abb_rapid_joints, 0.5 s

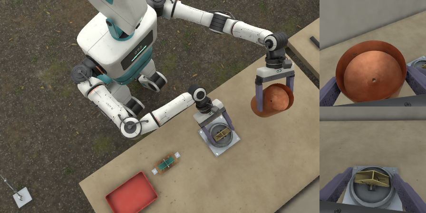R joints 91 10 -86 83 -141 85 93, 670 -21 918, 79 -10 -61, -25 -95 -17, 96. L joints 85 24 -36 58 -114 78 -14, 742 183 1049, 64 -45 -62, -58 -82 0, 115. Torso joints 221. Base. Camera 522 -301 1927, -15 19 -97, 76 65 0
T_ROB_R: MoveAbsJ [91.1,9.9,-85.9,82.6,-141.1,84.9,92.7], vmax, fine, tool0;
T_ROB_R: g_MoveTo 96.0;
T_ROB_L: MoveAbsJ [84.6,24.4,-36.3,57.6,-113.9,77.7,-14.3], vmax, fine, tool0;
T_ROB_L: g_MoveTo 115.4;
Set_torso [221.0];
Set_base [0.0,0.0,0.0];

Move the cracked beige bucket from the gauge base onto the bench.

T_ROB_R: MoveAbsJ [91.9,9.9,-85.3,82.6,-140.4,85.5,92.1], vmax, fine, tool0;
T_ROB_R: g_MoveTo 77.0;
T_ROB_L: MoveAbsJ [84.7,24.5,-36.3,57.9,-113.8,77.8,-14.1], vmax, fine, tool0;
T_ROB_L: g_MoveTo 102.0;
Set_base [-0.1,0.0,0.0];
